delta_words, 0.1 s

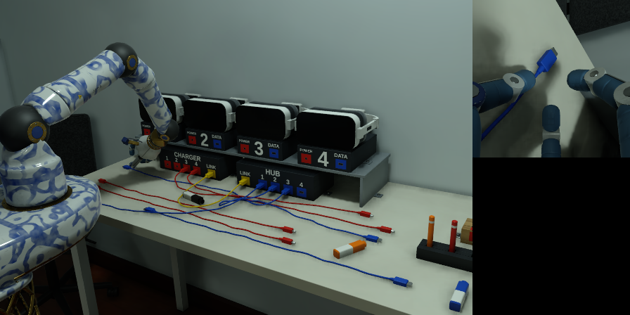R -400 564 1670, -60 56 56, 38 -42 83, 34, tips 0 -25 147, 22 13 147, -22 13 146. Base. Camera 612, -2 33 94, 100 6 0

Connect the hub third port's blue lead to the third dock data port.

R left 2 down 5 away 2 tipaway 0t500500500i500500500m500500500 B500500500
